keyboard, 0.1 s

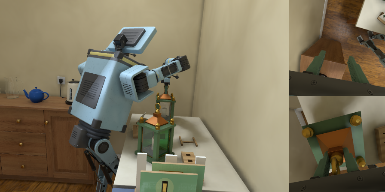R 195 371 1697, 1 100 1, -5 1 -100, 31. L -169 231 1979, 0 100 0, 0 0 -100, 55. Base. Camera 622, 1 24 97, 100 -5 0

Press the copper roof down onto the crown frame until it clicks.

R> x31
